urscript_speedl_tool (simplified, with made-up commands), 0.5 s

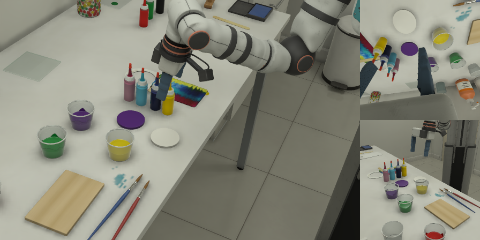R 22 671 958, -16 99 6, -34 0 -94, 96. Camera 839, 6 61 79, 100 -9 0

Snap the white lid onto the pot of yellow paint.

speedl(in_tool([0.017, 0.000, 0.100, 0.00, 0.00, 0.00]), a=5)
rq_move(0)
